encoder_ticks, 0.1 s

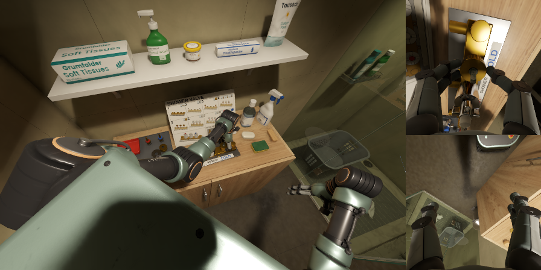R joints 10 4 103 4 -114 -89, 461 -258 1013, 0 0 -100, 0 100 0, 126, tips 0 -75 146, 12 74 147, -12 74 147. L joints 31 -6 55 -5 -86 60, 575 178 914, 0 0 -100, -55 -84 0, 44, tips 0 32 145, 12 -29 146, -12 -30 146. Torso joints 909. Base. Head 32 54. Camera 116 38 1661, 50 31 -81, 53 -85 0
2167,2095,3222,2099,756,1036,126,0,-75,146,12,74,147,-12,74,147,2404,1975,2668,1986,1070,2735,44,0,32,145,12,-29,146,-12,-30,146,909,0,0,2048,2411,2663

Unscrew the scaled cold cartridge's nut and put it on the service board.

2167,2095,3222,2098,756,1036,126,0,-75,146,12,74,147,-12,74,147,2404,1975,2668,1987,1070,2411,44,0,31,145,12,-28,146,-12,-29,146,909,0,0,2048,2411,2663
